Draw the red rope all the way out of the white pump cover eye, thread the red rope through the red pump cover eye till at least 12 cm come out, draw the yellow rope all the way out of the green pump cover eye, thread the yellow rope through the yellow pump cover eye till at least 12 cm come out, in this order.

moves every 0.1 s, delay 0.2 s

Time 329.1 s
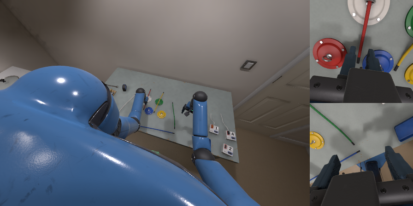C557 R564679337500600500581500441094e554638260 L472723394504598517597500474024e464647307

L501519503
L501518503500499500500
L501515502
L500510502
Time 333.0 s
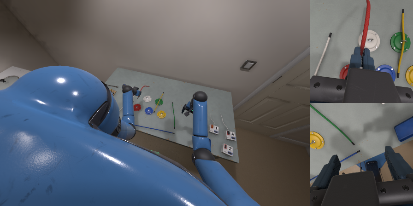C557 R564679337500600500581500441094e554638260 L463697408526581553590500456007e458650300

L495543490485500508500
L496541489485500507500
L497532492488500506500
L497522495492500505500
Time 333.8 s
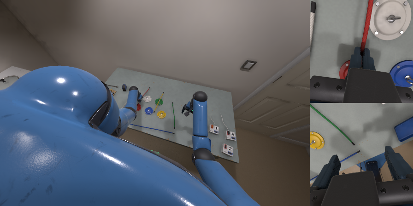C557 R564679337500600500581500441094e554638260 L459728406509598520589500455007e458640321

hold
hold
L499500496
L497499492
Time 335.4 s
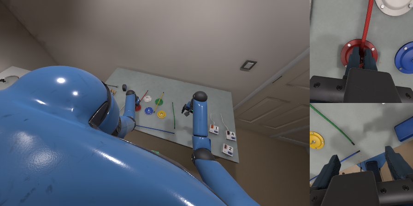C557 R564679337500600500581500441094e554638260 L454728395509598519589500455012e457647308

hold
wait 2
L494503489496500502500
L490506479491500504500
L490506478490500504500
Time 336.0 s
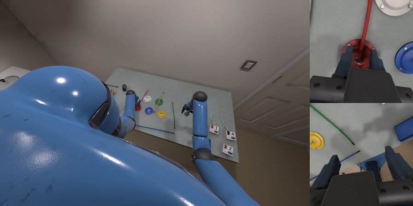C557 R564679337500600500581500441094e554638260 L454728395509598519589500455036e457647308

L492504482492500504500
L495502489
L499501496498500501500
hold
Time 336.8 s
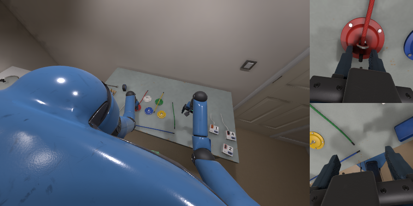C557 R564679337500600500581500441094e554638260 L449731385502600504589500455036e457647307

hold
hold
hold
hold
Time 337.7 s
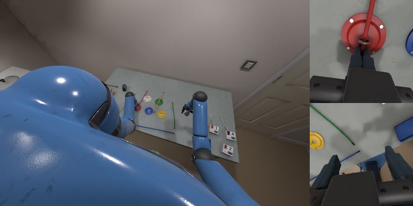C557 R564680337500600500581500441094e554638260 L448731382503600506589500455007e457648304

L482505465503500499500
L484507468503500499500
L487507476502500499500
L491505484502500500517
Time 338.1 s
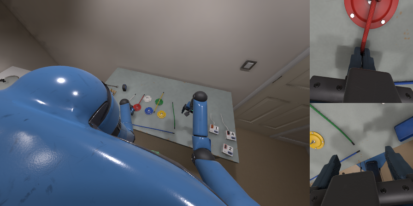C557 R564679337500600500581500441094e554638260 L440733368506599510589500455007e457653289

L496503492501500500500
hold
hold
hold
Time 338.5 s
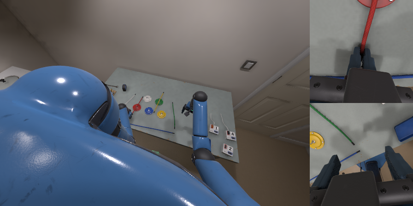C557 R564679337500600500581500441094e554638260 L437734361507599513589500455015e458654281

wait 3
L501486500
L505472501
L514466505501499500500
L525467510
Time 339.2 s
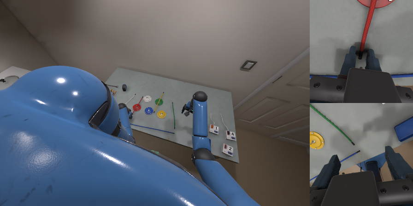C557 R564679337500600500581500441094e554638260 L437732361506599513589500455024e458654281

L537479514500499499500
L546492517500499499500
L548499519501499499500
L548500519501499499500
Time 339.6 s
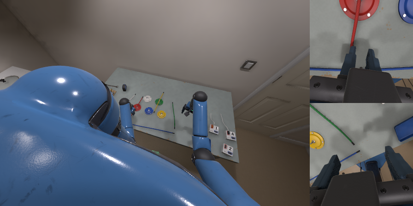C557 R564679337500600500581500441094e554638260 L448719366506599514590500456024e460654280

L548499518
L549499518501499499500
L549500518501498499500
L548500518
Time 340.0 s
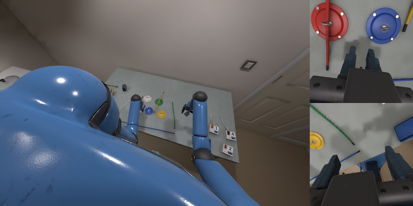C557 R564679337500600500581500441094e554638260 L467719372506599514591500458024e462653285

L546504518
L542508517501499499500
L532509512
L520508507
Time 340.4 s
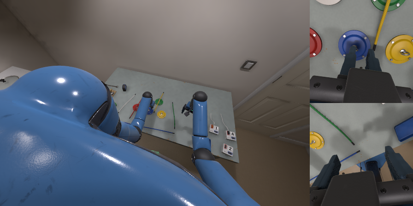C557 R564679337500600500581500441094e554638260 L491720381506599515591500459024e467651295

L510505503
hold
hold
hold
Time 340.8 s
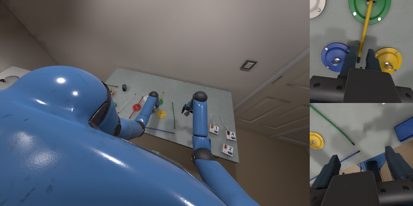C557 R564680337500600500581500441094e554638260 L501723384507598516592500460024e471649301

L500508502
L501516503500499500500
L501518504
L501518503
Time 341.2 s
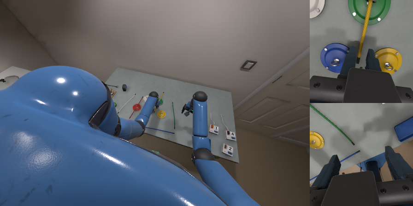C557 R564679337500600500581500441094e554638260 L501725385507598516592500460024e471649302

L501515503
L501511501
L500505501
L500501500
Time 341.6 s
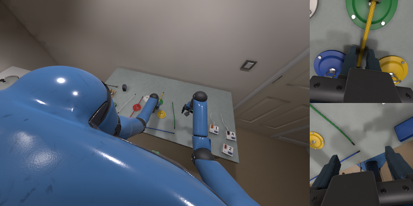C557 R564679337500600500581500441094e554638260 L501733386507598516592500461024e473647306

hold
L500500499500500500476
hold
hold
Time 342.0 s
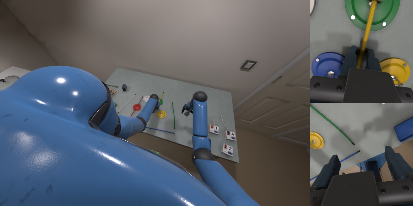C557 R564679337500600500581500441094e554638260 L502734386507598516592500461024e473647307

hold
hold
hold
hold
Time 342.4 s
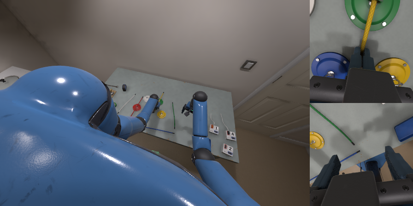C557 R564679337500600500581500441094e554638260 L502734386507598516592500461007e473647307

hold
L497492492501500500500
L493484483502500499500
L489483473502500499500
L486485466503500499500
L483486460503500499500
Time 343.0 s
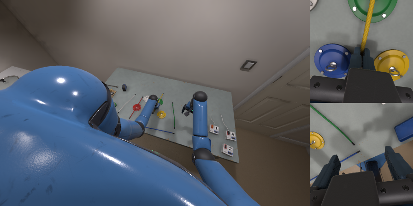C557 R564680337500600500581500441094e554638259 L499730381508598518592500461007e471649300

L481485456503501499500
L482480458504501498500
L484473463506500497500
L489463473509500496500
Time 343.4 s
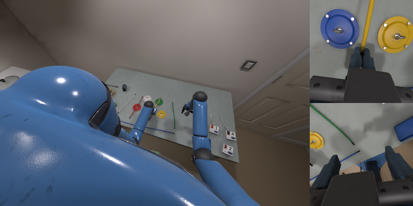C557 R564679337500600500581500441094e554638260 L493724366509597522592500460007e463654278

L494455483512500495500
L499452494514500494500
L505453505514500494500
L516466520510497496500
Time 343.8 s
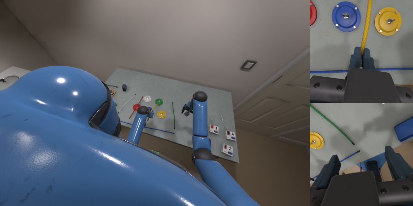C557 R564679337500600500581500441094e554638260 L488706354516591537592500460007e457653257

L526482533507493498500
L530494540505492499500
L531501541504493499500
L531504540503493499500
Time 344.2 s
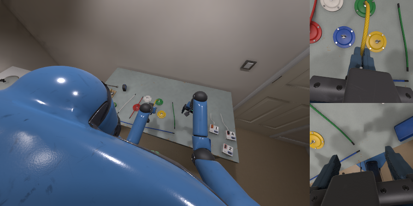C557 R564679338500600500581500441094e555638260 L496693364518584551594501467007e456653259

L531504539503492499500
L530506539504492499500
L528510536503493499500
L522519525497495500500
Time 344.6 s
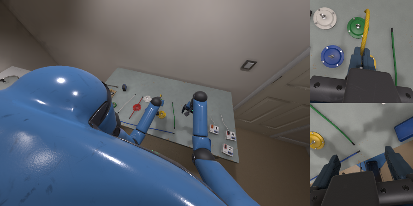C557 R564679337500600500581500441094e554638260 L510695382512581557598501478007e463654276

L514528513490497501500
L506535501486499502500
L501540493484500502500
L499542490483501502500
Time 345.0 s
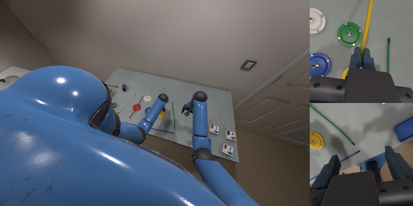C557 R564679337500600500581500441094e554638260 L519705391507586551599500485007e472651292

L498540489483501502500
L498532491486500502500
L499522494491500501500
L500511496495500500500
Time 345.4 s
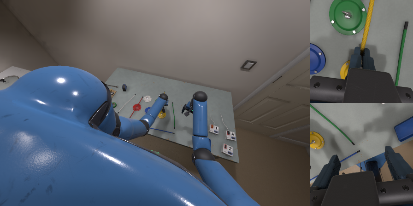C557 R564679337500600500581500441094e554638260 L518724387504596528599500484007e478648302

hold
hold
hold
hold
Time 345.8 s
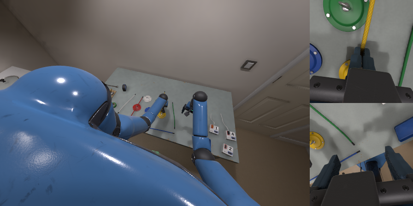C557 R564680337500600500581500441094e554638260 L518728386504598522599500484007e480645307

L499499496
L499499492
L499500489
L498500485
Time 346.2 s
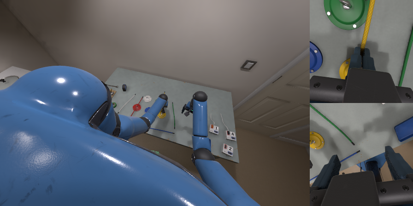C557 R564679337500600500581500441094e554638260 L518728385504598522599500484007e479646306

L498500484
L497500484
L498500485
L498501487500500500529
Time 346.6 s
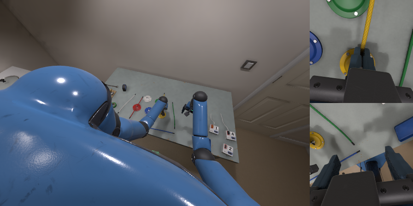C557 R564679337500600500581500441094e554638260 L517728378504598522599500484007e477648300

L499501492
hold
hold
hold
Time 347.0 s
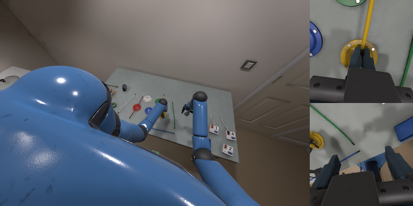C557 R564679337500600500581500441094e554638260 L516728374504598522599500484007e475650295

hold
hold
hold
hold
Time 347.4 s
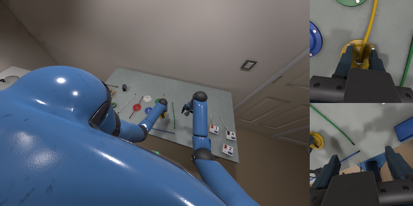C557 R564679337500600500581500441094e554638260 L516728374504598522599500484036e475650295

hold
L498502488495500501500
L497505476489500502500
L497506475489499502500
L497504481491499501500
L498502489494500501500
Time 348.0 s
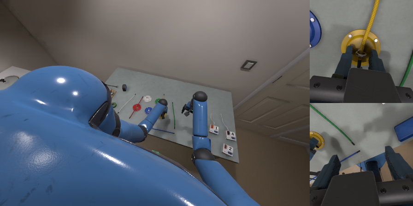C557 R564679337500600500581500441094e554638260 L516730367502599512599500485036e474650295

L500500497498500500500
hold
L499500500500500500464
hold
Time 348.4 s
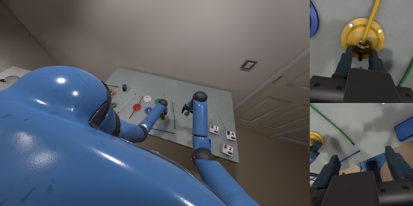C557 R564679337500600500581500441094e554638260 L515731363501600505599500485036e475650295

hold
hold
hold
hold
hold
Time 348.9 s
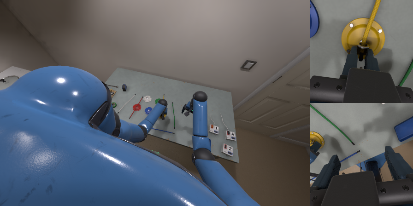C557 R564679337500600500581500441094e554638260 L515731363501600505599500485012e474650295

hold
L500500498
L499500488501500500500
L497500476502500500500
L495501466503500499500
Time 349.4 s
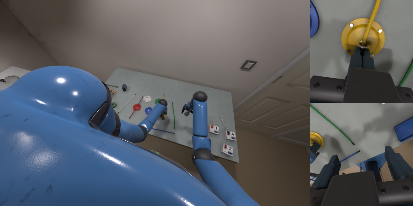C557 R564679337500600500581500441094e554638260 L515731363501600505599500485006e474650294

L494502460504500499500
L494505459504500500500
L495507463503500500500
L496507472502500499500
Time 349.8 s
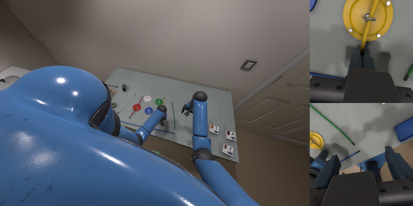C557 R564679337500600500581500441094e554638260 L513731349502599510599500485006e467654281

L497505481501500499518
L499503491
hold
L500500500
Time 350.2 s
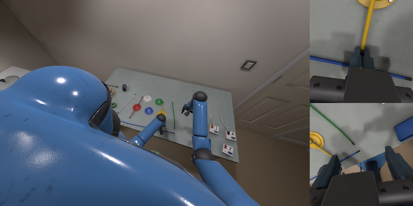C557 R564679337500600500581500441094e554638260 L511734337502599514599500485006e459654271

hold
hold
hold
hold
L500489500503500500500
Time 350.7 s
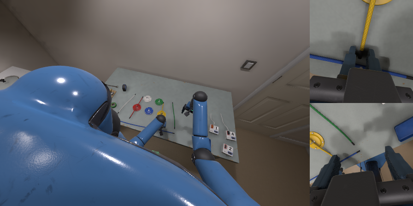C557 R564679337500600500581500441094e554638260 L511734336502599514599500485024e459654270

L500478500505500500526
L500469498507500499500
L500463497509500498500
L499463495509500499500
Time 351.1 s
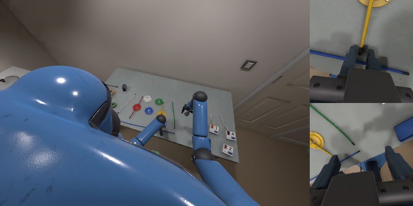C557 R564680337500600500581500441094e554638260 L511729336502598517599500485024e457654268

L499467495508500499500
L499475496506500499500
L500483498504500500500
L500491499
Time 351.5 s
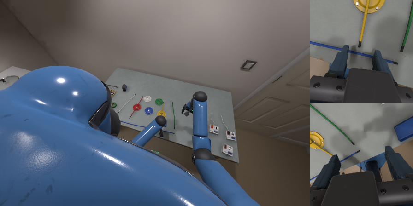C557 R564679337500600500581500441094e554638260 L510712334505595531599500485050e450653262

hold
hold
hold
L500500500
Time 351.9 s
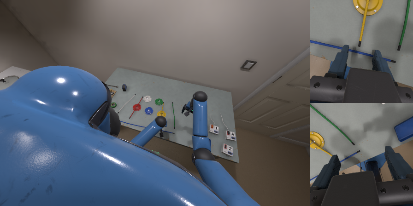C557 R564679337500600500581500441094e554638260 L510709334505594534599500485050e448652261

hold
hold
hold
hold
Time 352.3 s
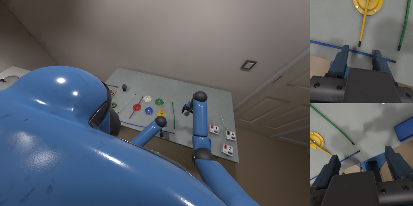C557 R564679337500600500581500441094e554638260 L510709334505594533599500485050e448652261

hold
hold
hold
hold
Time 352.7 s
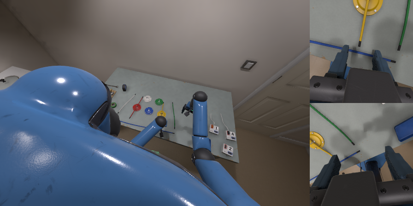C557 R564679337500600500581500441094e554638260 L510709334505594533599500485050e448652261

done
